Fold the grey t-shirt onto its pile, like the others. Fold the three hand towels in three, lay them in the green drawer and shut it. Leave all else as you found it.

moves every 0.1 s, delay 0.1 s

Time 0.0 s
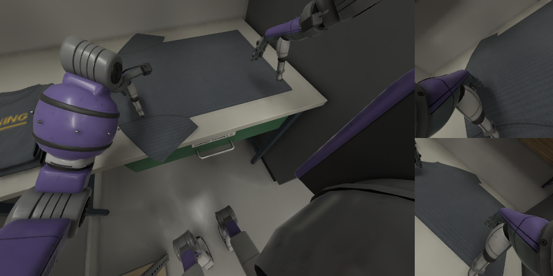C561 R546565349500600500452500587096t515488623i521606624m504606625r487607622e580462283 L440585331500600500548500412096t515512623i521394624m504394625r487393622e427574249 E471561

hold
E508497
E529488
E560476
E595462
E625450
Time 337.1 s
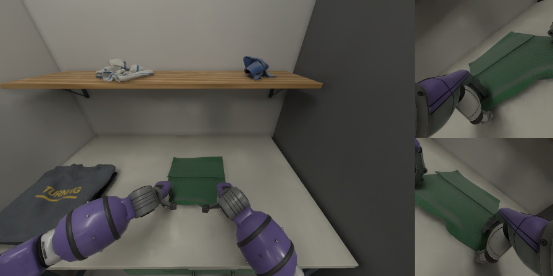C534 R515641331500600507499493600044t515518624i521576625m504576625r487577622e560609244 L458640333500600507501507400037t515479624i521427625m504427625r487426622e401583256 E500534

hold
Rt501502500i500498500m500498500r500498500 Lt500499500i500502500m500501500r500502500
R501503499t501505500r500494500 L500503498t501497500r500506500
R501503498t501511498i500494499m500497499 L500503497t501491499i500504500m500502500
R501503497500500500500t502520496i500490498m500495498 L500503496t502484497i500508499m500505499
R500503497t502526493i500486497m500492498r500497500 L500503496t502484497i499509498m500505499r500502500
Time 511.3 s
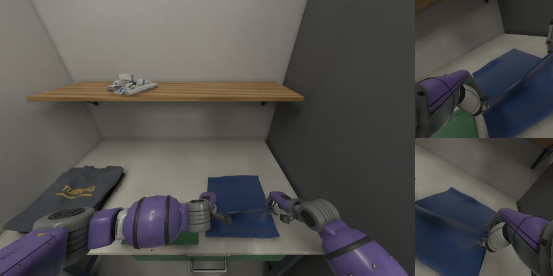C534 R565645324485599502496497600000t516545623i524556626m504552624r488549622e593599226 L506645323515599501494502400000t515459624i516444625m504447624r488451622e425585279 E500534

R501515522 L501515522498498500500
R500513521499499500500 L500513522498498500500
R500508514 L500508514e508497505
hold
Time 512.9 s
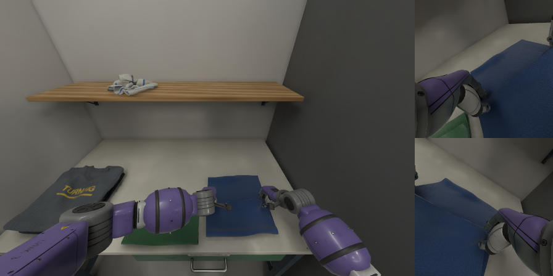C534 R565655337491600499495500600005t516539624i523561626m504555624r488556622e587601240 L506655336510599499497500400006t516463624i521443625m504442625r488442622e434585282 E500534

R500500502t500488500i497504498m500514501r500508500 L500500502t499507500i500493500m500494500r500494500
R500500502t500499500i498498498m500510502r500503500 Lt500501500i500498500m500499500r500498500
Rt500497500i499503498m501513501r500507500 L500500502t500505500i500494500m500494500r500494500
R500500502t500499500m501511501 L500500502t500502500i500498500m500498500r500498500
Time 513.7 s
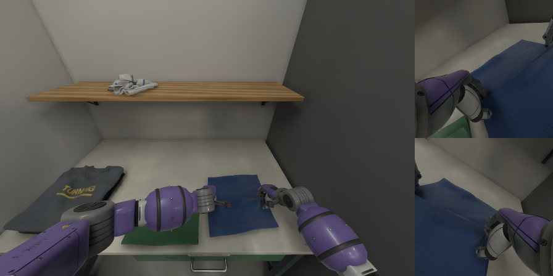C534 R565655339491600499495500600034t515525625i520576625m504572624r488570622e587601242 L506655338510599499497499400027t515474624i521432625m504432625r487431622e434585283 E500534

R500499507m501512502 L500499508t500506500i500495500m500495500r500495500
R500498511t500496500i500496500m500511502r500503500 L500498511t500502500i500499500m500499500r500498500
R500497515r500502500 L500497515t500504500i500496500m500496500r500495500
R501496519t500497500m500509501r500503500 L500496519i500498500m500498500r500498500
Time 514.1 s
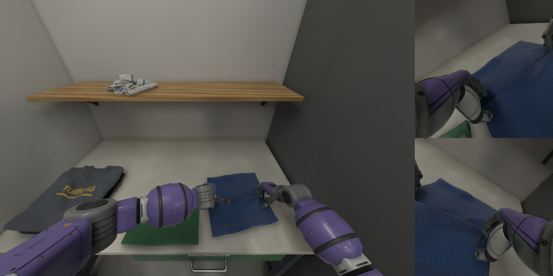C534 R565654342491600499495500600045t515520624i521579625m504580625r488574622e586601245 L506654341510599499497499400035t514479624i521428625m504428625r487427622e436584284 E500534

R501495522m501504500 L500495522t501504500i500496500m500496500r500496500
R501495521i500500501m500495500 L500495521
R500496514i500502501m500491500 L500496514
R500498506 Lt500501500
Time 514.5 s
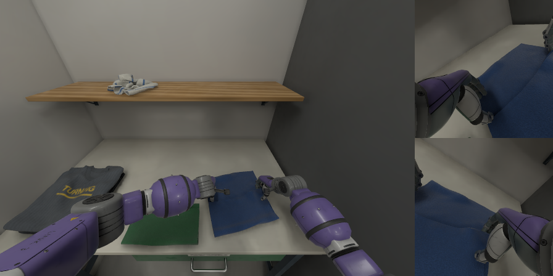C534 R566652351491600499495500600047t515518624i520575625m505583626r488577622e584599252 L506652350510599499497499400043t515482624i521424625m504424625r487423622e439582286 E500534

Rm500495499
hold
R501499502 L500499502
R501494514501501498500 L500495512501499502500e508493507
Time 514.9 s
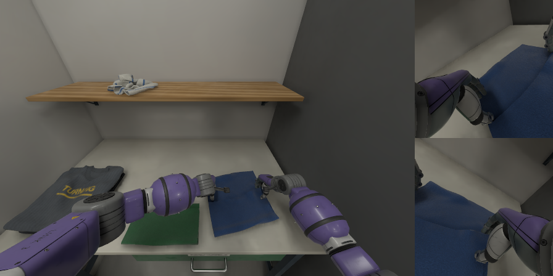C534 R566652351491600499495500600044t515518624i520576626m504577625r488577622e583599254 L506652350510599499497499400044t515483624i521424625m504424625r487423622e439582287 E500534

R502489527501502497500 L501489523502498504500e516488512
R502488533501502495500 L502488530502498505500
R502493532501501495500 L502493529501498505500
R502498530 L501498528
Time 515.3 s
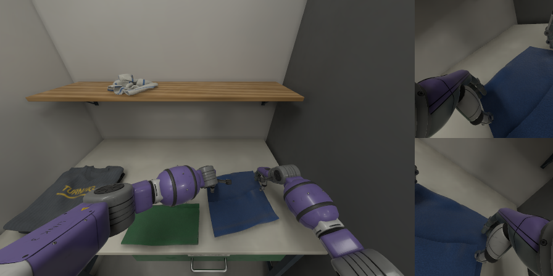C534 R567648361495600500497499600044t515518624i520576626m504576625r488577622e580596262 L507649359505600501499501400044t515483624i521424625m504424625r487423622e445578290 E500534

R503501529 L501501528
R504506528 L501507527
R503509525 L501509524
R502507515 L500507515
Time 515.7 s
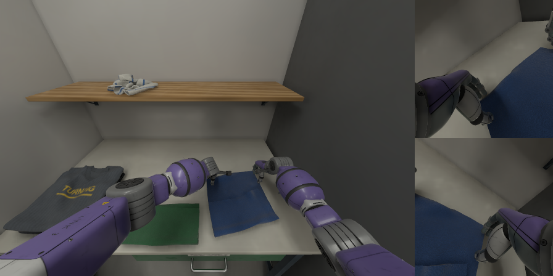C534 R568650373497600501497499600044t515518624i520576626m504576625r488577622e574590274 L507650371503600501500501400044t515483624i521424625m504424625r487423622e457575292 E500534

R500503506
hold
hold
hold
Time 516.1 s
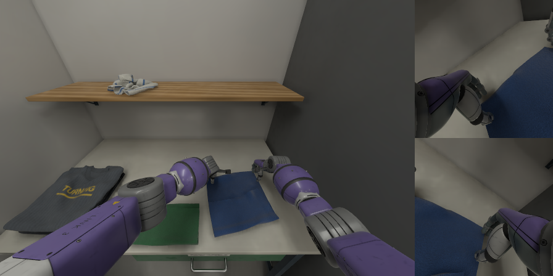C534 R568651376497600501497499600044t515518624i520576626m504576625r488577622e571587279 L507651373503600502500502400044t515483624i521424625m504424625r487423622e464575292 E500534

R501500498 L500500498 B502500500
R500500496 L500500495 B504500500
R499500493 L499500493 B507499500
R499500491 L498501491 B510499499
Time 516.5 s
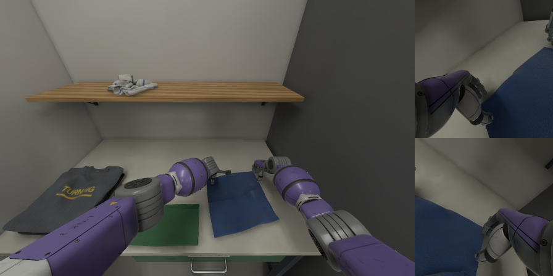C534 R568651375497600501497499600044t515518624i520576626m504576625r488577622e572588278 L507651372503600502500502400044t515483624i521424625m504424625r487423622e462575291 E500534

R499501489 L499501489 B512499499
R499501488 L499501487 B513499499
R498500485 L498500485 B515499500
R499500484 L498500484e483502500 B516499500
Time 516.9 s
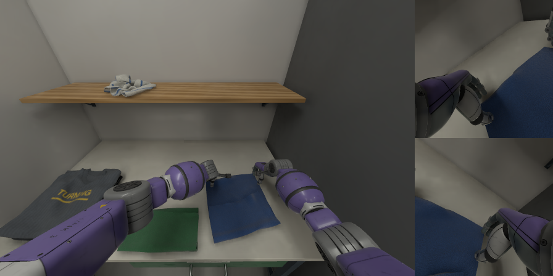C534 R567651370497600501497498600044t515518624i520576626m504576625r488577622e574591272 L506651367503600502500502400044t515483624i521424625m504424625r487423622e456577290 E500534

R498501486 L499501486 B516499499
R499501486500500500500 L498500486 B515499499
R499500486 L499500486 B514499499
R499500488 L499500487 B512499500
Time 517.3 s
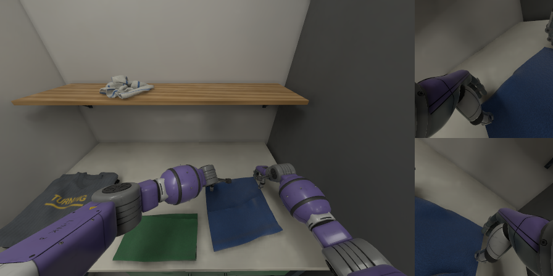C534 R567651364497600502497498600044t515518624i520576626m504576625r488577622e577595265 L505651361503600502500502400044t515483624i521424625m504424625r487423622e449578289 E500534

R499499490 L499500489 B510499500
R499500492 L499500492 B508500500
R499500495 L500500496 B505500499
L499500498
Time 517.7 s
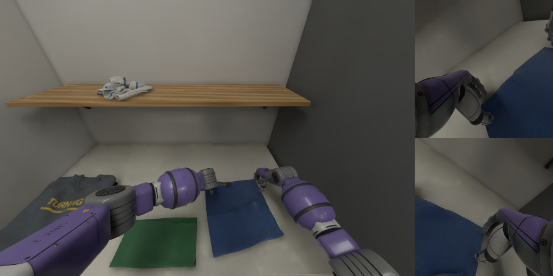C534 R566651360497600502497498600044t515518624i520576626m504576625r488577622e579597261 L505651357503600502500502400044t515483624i521424625m504424625r487423622e445579289 E500534

hold
hold
hold
hold
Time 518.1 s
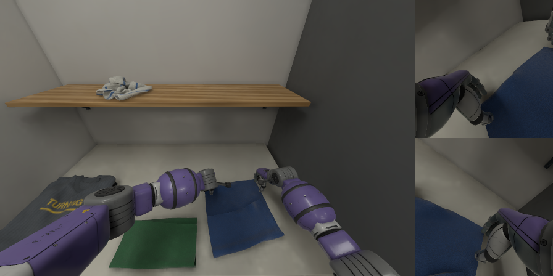C534 R566651360497600502497498600044t515518624i520576626m504576625r488577622e579597262 L505651357503600502500502400044t515483624i521424625m504424625r487423622e445579289 E500534

R496502511500496499500i501499500m500499500r500499500 L497503500500495501500t500499500r500501500
R494504521501491499500m499500500 L495505499501490502500
R493506522501489498500t500501500m500499500 L496508499501487502500i500501500m500501500
R496508516501490498500 L497509500501488502500
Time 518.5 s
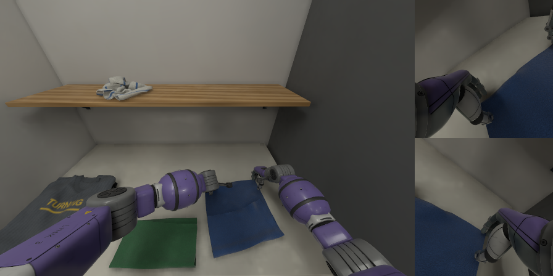C534 R565652365498600502489498599043t515518624i521576626m504576625r488576622e577595266 L504652357501600503509502400043t515482624i521424625m504424625r487424622e446580289 E500534

R497511509501494499500 L499511499500492501500
R499512504 L499510500500497501500
R499509501 L500507500
hold
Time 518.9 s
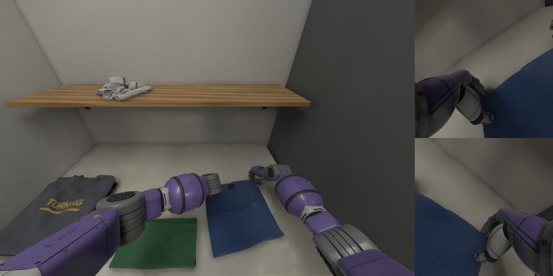C534 R564657369499600503482497598042t515518624i521575626m504575625r488576622e574592272 L503657357500600503518503402042t515482624i521425625m504425625r487424622e451582287 E500534

hold
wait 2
R500502500i500499500r500499500 L500502499r500502500
R501503499t500502500i500498500m500498500r500498500 L500504499t500495500i499502500m500502500r500506500
R500504499t501504499i499497499m500499500 L500505498t500498500r500502500
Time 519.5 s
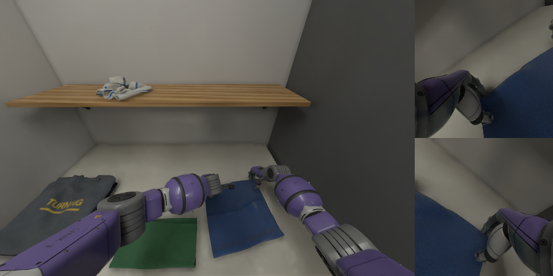C534 R564657369499600503482497598042t515518624i521575626m504575625r488576622e574592272 L503657357499600503518503402042t515482624i521425625m504425625r487424622e452583287 E500534

R501504499t500502500i500499500m500499500 L501504498t500495500i500502500r500505500
R500503499m500499500 Lt500492498i500505499m500503499r500504500
Lt500494499i500504500
R500501500t500499500 Lt500497500m500502500r500503500
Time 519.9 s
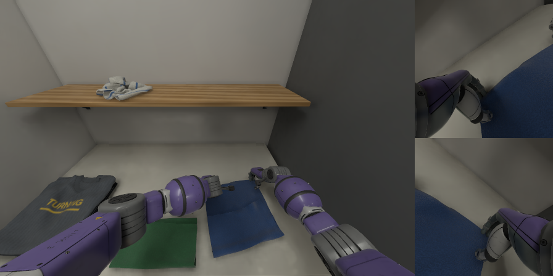C534 R564658369499600503482497598038t515521624i521573626m504574625r488574622e574592272 L503658356499600503518503402035t515477624i521427625m504427625r487430622e452583287 E500534

hold
Lt500501500m500501500r500502500
Rt500498500 Lr500502500
R500502500 L499502500t500501500m500501500r500502500
hold
R500502500i499500500 L500502500
hold
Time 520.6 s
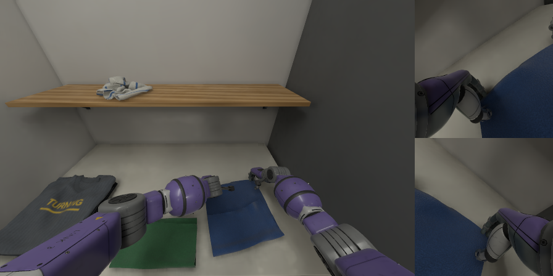C534 R564659369499600503482497598038t515521624i521573626m504573625r488574622e573592272 L503659356500600503518503402029t515474624i521430625m504430625r487435622e452583287 E500534

Rt500498501
L499502500
Rt500501501i500498500m500498501r500498500 Lt500502500
R501502498t500504499i500496499m500499500r500493500 L500502499i500499500r500499500
R501502497t501511498i500492499m500497500r500493500 L500502498i501500500m500499500r500496500
R501502496t502518496i500489498m500495499r500494500 L500502497t500497500i500503500m500501500r500500499
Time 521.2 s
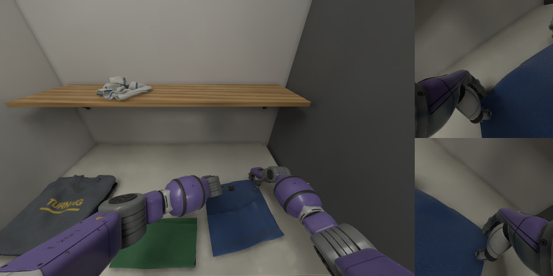C534 R564659368499600503482497598036t515522625i520572625m504572626r488572622e573592272 L503659356500600503518503402030t515475623i521430625m504430625r487435622e452583287 E500534

R501502497t502519495i500489497m500494498 L500502496t501492499i500506499m500502500r500501500
R501501497t501517495i500489497m500493498r500497500 L501502496t501486497i499509498m500505499
R500501497t500510497m500495499r500496500 L500502496t502479494i500513496m501507498r500502500
R500500498t500504499i500496500r500496500 L500502497t502482494i500512497m501506498r500502500
